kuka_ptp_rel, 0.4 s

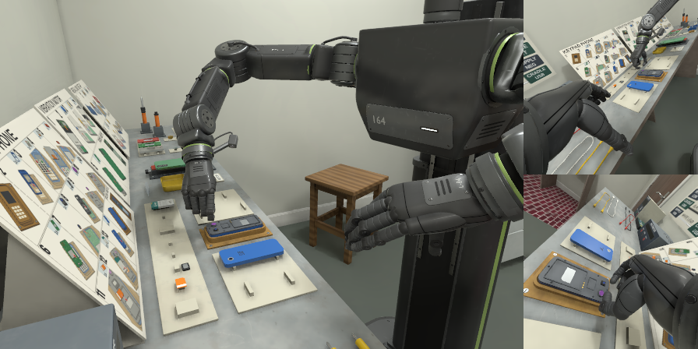R joints 98 56 -120 107 111 -33 -30, 478 -164 38, -6 4 -100, 41 91 1, 8, tips 15 25 90, 15 55 92, 5 36 62, -8 34 55, -18 33 50. L joints 116 88 -125 131 111 -34 -7, 388 200 136, -9 -41 -91, -76 62 -21, 81, tips 13 10 103, 18 -89 104, 3 -90 105, -11 -90 102, -24 -88 86. Torso joints 659. Base. Camera 704 434 353, -47 -81 -34, -86 51 -3

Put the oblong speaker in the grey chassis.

R: PTP_REL {A1 -0.17, A2 -0.70, A3 0.35, A4 -0.67, A5 0.18, A6 -0.11, A7 -0.21}
R: GRIP(13.1)
R: SET_thumb({thumb_x -1.1, thumb_y -3.6, thumb_z -0.1})
R: SET_index({index_x -1.0, index_y 3.6, index_z -0.9})
